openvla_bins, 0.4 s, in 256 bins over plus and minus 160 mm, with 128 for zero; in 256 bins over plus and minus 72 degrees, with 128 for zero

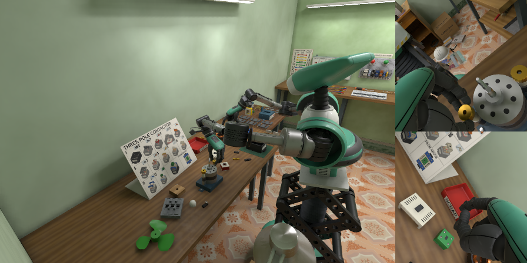R 220 -39 1364, 4 89 45, -99 -2 12, 0, tips 33 78 94, 29 110 121, 5 40 64, -10 37 58, -22 37 55. L 94 156 1158, 0 91 42, -71 -29 64, 19, tips 14 -27 125, 24 -62 126, 6 -60 126, -10 -40 66, -21 -39 60. Base. Camera 1578, -4 -90 -44

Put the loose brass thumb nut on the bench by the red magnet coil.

128 128 128 128 128 128 0 128 128 128 128 128 128 128 128 128 128 128 128 128 128 128 128 128 128 128 128 128 3 129 116 125 127 135 125 127 130 126 128 129 125 128 128 125 128 128 128
